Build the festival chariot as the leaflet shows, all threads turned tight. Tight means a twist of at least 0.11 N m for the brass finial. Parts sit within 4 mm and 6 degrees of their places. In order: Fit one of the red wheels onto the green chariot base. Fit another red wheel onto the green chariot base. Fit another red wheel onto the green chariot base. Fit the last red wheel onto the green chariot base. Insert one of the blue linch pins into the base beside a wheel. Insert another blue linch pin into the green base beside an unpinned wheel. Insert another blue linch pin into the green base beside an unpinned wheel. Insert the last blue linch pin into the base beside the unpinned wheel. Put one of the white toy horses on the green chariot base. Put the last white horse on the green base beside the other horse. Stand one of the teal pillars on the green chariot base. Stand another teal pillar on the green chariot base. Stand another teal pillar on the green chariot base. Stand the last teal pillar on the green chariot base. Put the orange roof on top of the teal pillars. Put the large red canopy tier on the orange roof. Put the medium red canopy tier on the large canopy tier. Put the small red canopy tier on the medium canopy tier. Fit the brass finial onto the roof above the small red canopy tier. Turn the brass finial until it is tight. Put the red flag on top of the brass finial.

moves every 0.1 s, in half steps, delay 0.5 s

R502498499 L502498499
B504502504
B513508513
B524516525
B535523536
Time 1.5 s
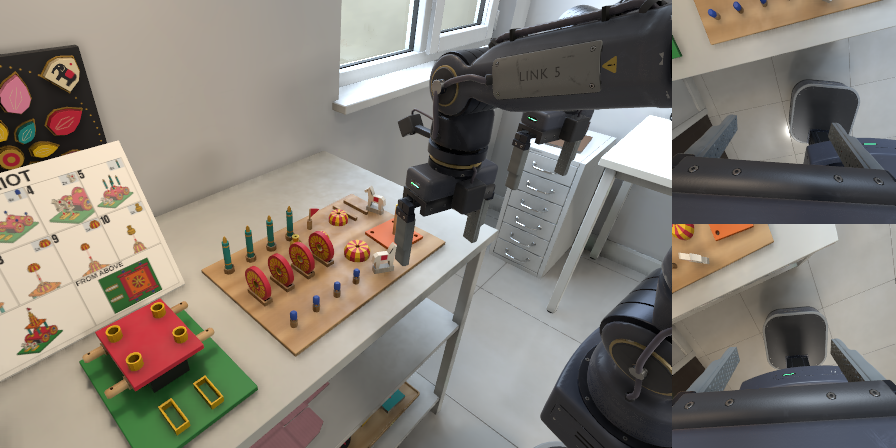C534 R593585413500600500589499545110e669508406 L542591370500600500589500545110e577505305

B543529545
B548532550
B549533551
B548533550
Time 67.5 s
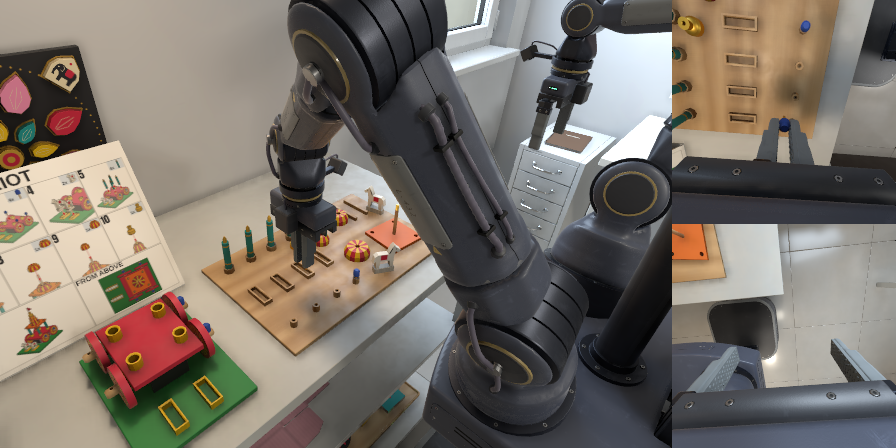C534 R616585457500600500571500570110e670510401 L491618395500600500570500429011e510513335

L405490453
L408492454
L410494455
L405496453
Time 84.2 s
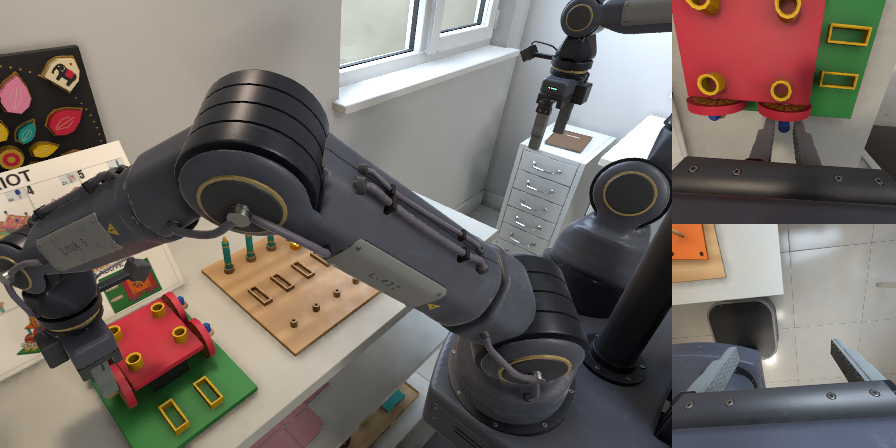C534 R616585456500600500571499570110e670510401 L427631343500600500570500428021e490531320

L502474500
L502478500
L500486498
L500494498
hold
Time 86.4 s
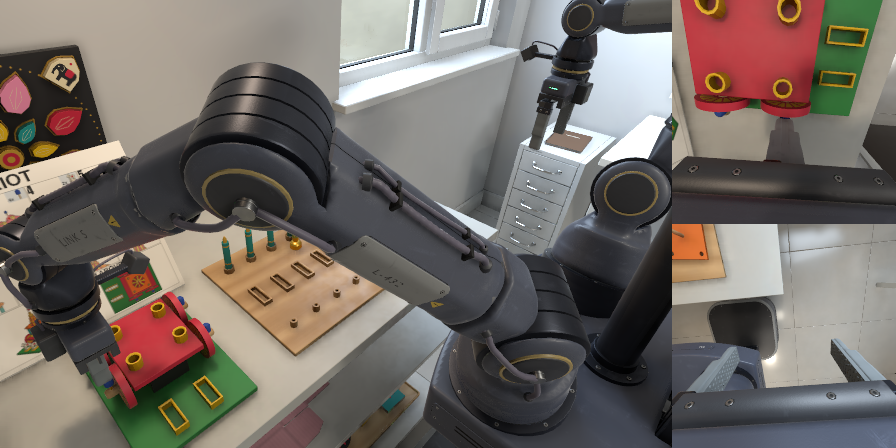C534 R616585456500600500571500570110e669510401 L427628343499600500570501428000e491531320

L506476500500500500530
L515446508
L528426519500500500500
L550440538
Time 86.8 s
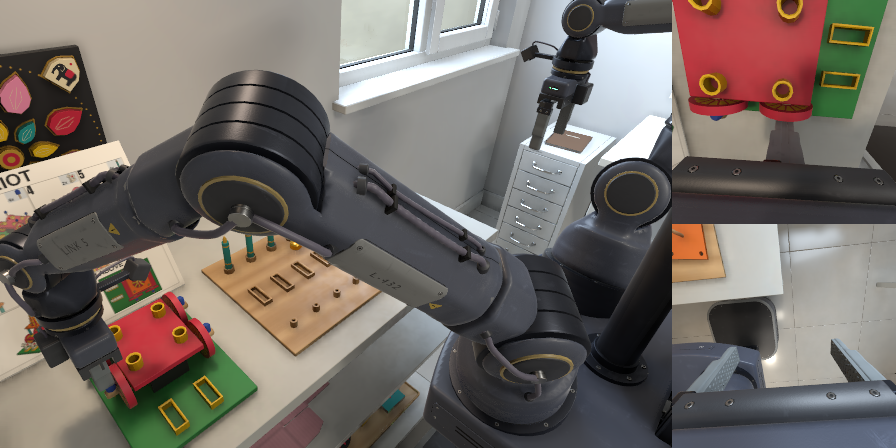C534 R617586456500600500571500570110e669510401 L427630343499600501570501428000e490532320

L573460554
L584480560
L587490563500494500500
L584498560500468500500
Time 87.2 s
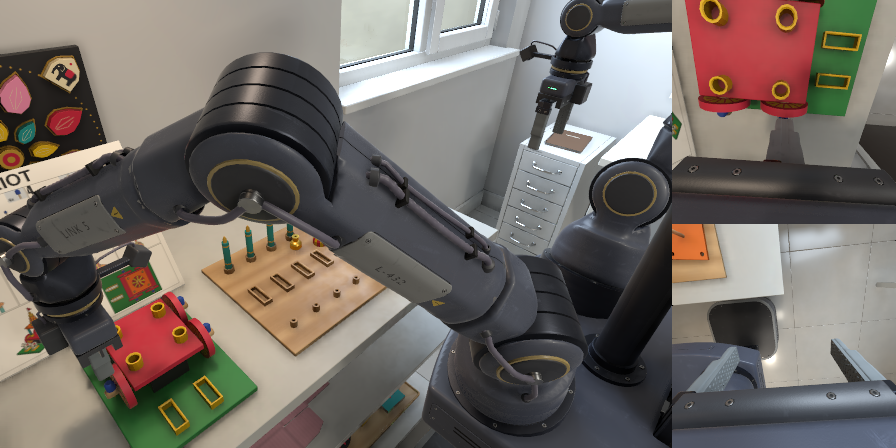C534 R616585456500600500571499570110e669510401 L429623344499600501570501428000e493528320

L581502562500440500500
L580504559500426498500
L583506562500420498500
L585508563500418498500
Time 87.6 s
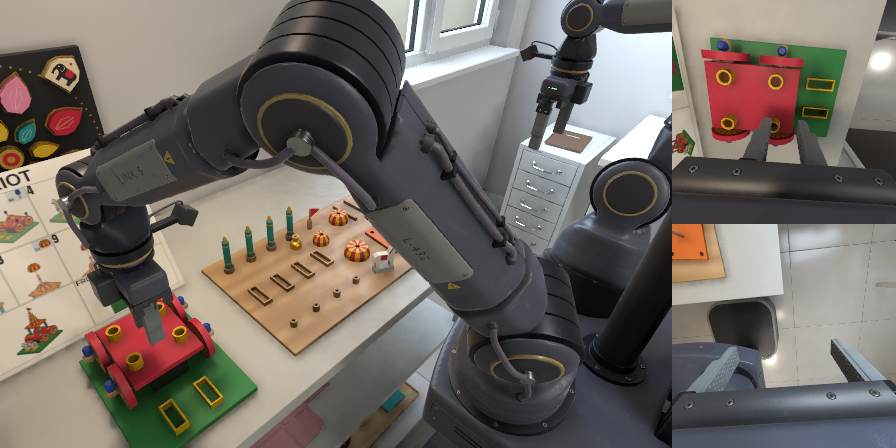C534 R616585456500600500571499570110e669510401 L444616356500600500570500429030e502519321

L587508563500420500500
L585508563500422500500
L581508562502424500500
L583510562502422499500e510496534
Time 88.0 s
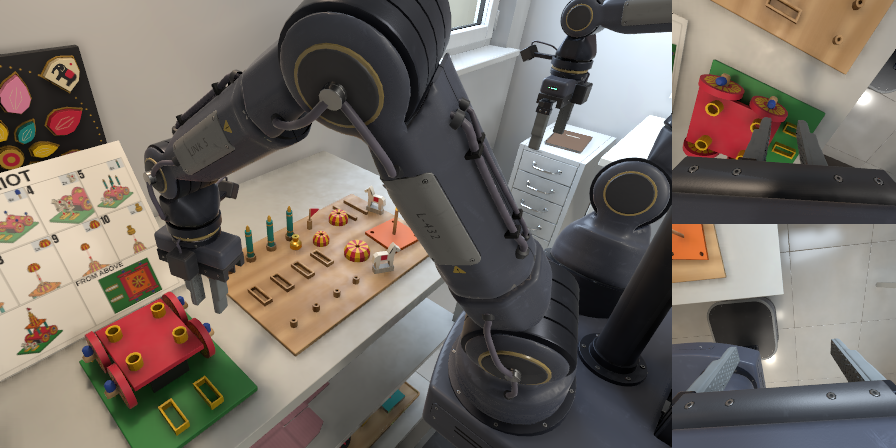C534 R616585456500600500571499570110e670510401 L462617369500600500594500465030e509514325

L585510563500422498500e509498537
L583510562500424498500e513498547
L584510560500424498500
L584508560502424500500
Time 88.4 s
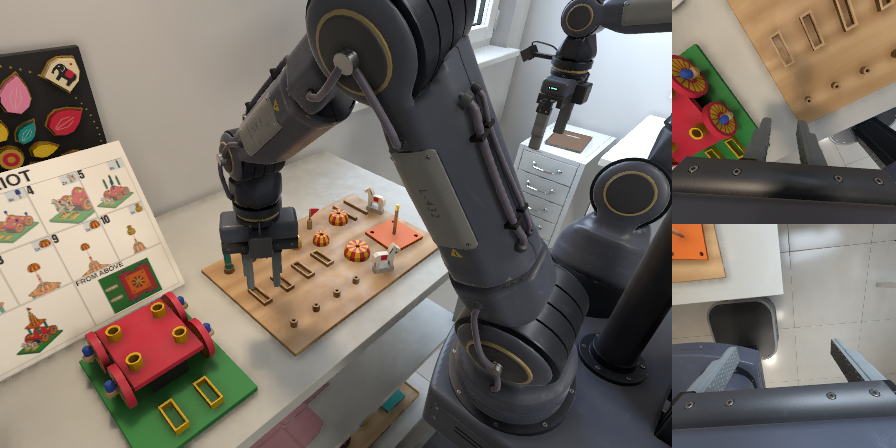C534 R616585456500600500571499570110e670510401 L480619383499600500597501524030e513511331

L583510562502426500500
L585510563500426498500
L581510562500426498500
L582510560502426500500
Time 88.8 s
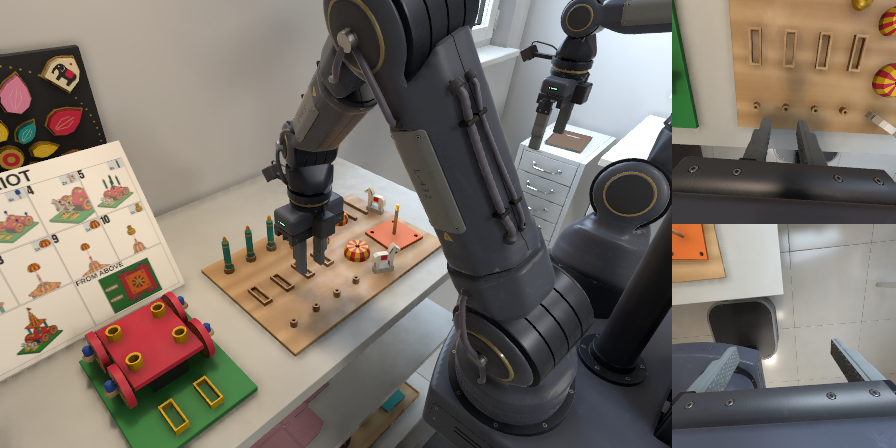C534 R616585456500600500571499570110e670510401 L499621397500600500568500573030e516510340

L577510555502434500500
L558506541500450498500
L538504528500466498500
L519500513502480500500
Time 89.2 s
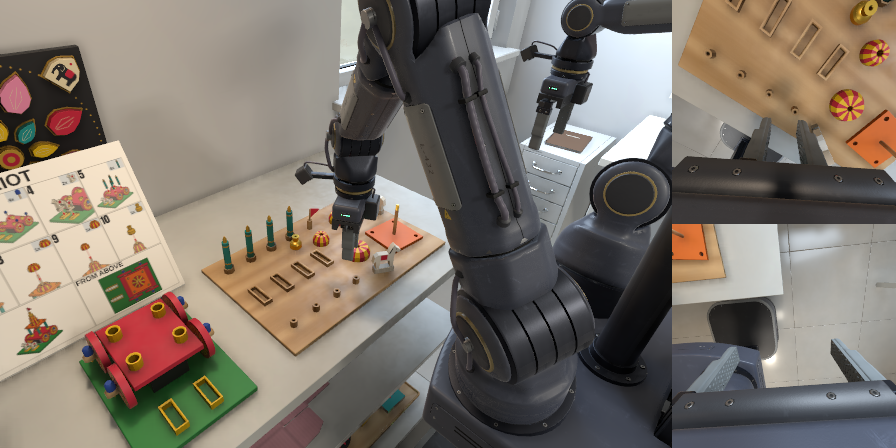C534 R616585457500600500571499570110e670510401 L517623411500600500519500598030e522510354

L506500501
hold
hold
L500498498
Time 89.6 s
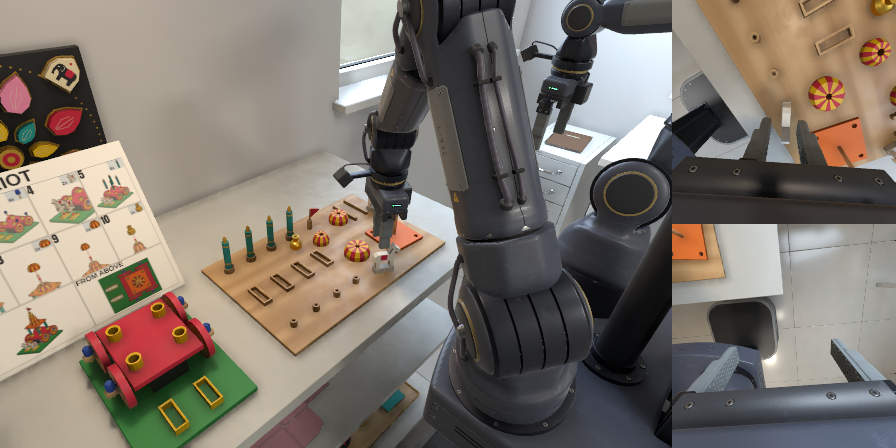C534 R616585457500600500571499570110e670510401 L531625422500600500476500597030e533511366

hold
L499498498
hold
hold
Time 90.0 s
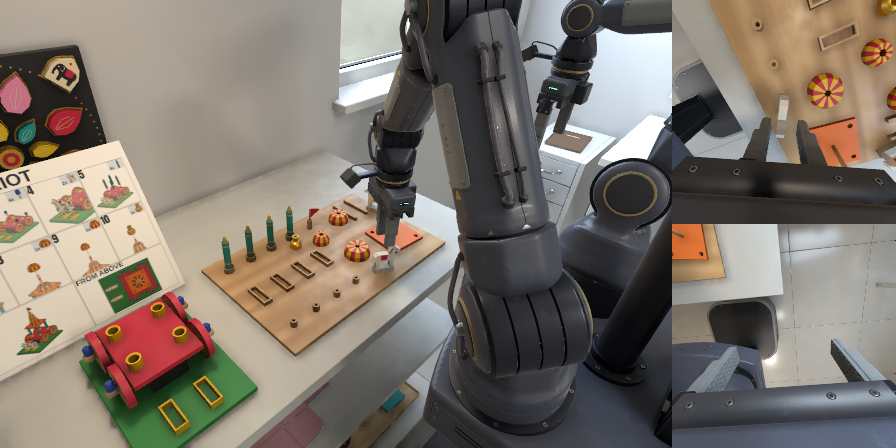C534 R616585457500600500571500570110e670510401 L533626423500600500471499596030e535511368

hold
L501516496500502500500
L501534496500504500500
L499548496499504498500
L499552496499504498500
L501544496500504500500
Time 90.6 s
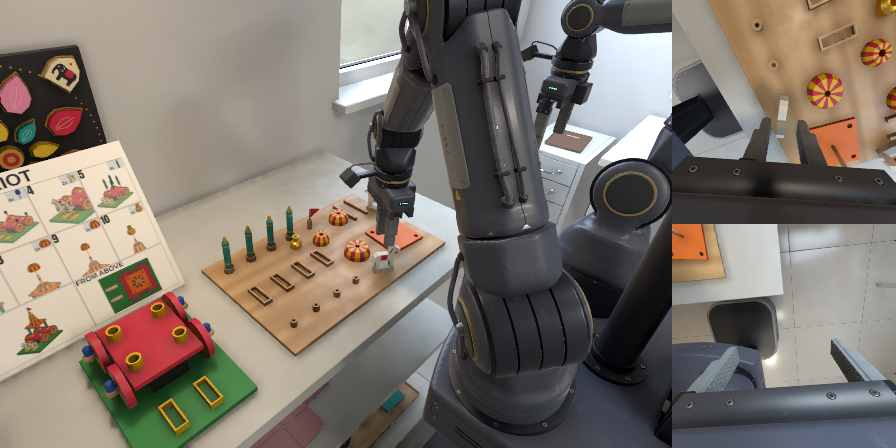C534 R616585457500600500571500570110e670510401 L532626423500600500471499596030e535511368

L501530496
L499516498502502500500
hold
L500498498
